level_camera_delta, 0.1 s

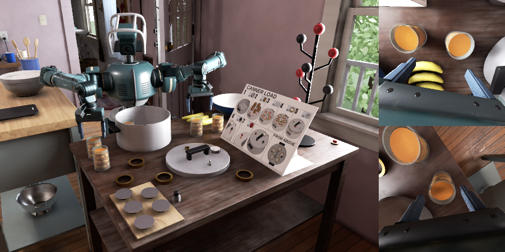R -419 533 1162, 0 100 1, -99 0 -12, 80. L 53 512 1456, 0 100 0, -95 0 -30, 110. Base. Camera 638, 0 39 92, 100 0 0

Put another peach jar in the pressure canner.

R500527501500500500500 L500500500
